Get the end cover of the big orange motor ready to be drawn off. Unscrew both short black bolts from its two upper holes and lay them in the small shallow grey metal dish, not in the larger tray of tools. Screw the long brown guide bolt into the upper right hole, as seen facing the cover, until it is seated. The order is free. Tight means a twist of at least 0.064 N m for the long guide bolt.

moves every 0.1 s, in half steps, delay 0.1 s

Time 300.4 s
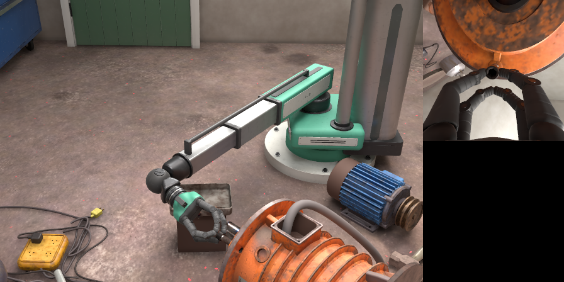C531 R498724504568518428568449552016t519483646i518515646m482505643r482495643e472713566

R506500499473494529500t500499501i500499500m500499500r500501500
R502502498t500497501i500500499m500501500r500499500
Rt500496500i500501499m500502500r500498500
Rt500496500i500501499m500503500r500497500
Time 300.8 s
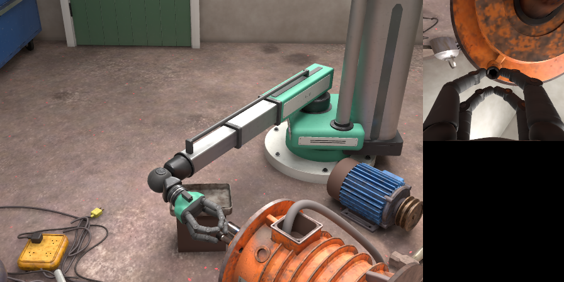C531 R499723504568517428573474563021t519481646i518518646m482507644r482493644e473713568

Ri500501500m500503500r500497500
Rt500501500i500501500
Rt500501500
hold
hold
hold
hold
Ri500499499
hold
Ri500499500
Ri500499500
hold
hold
hold
hold
hold
hold
hold
Ri500498500
hold
hold
hold
hold
hold
hold
hold
hold
Ri500499499
hold
hold
hold
hold
hold
hold
Ri500498500
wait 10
R498502496516504484500
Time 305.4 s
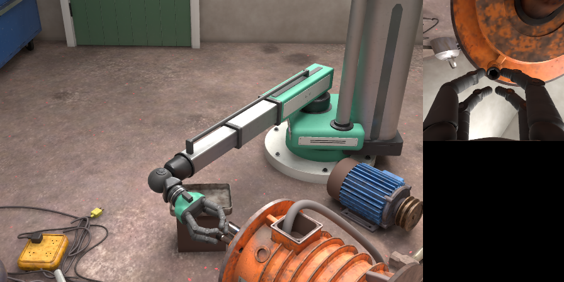C531 R499724504567517428573474563024t519479646i518519646m482510643r482490644e473713567

R493504493547512454500
R489508491567518434500
R489510493575520429500
R491512495575522429500
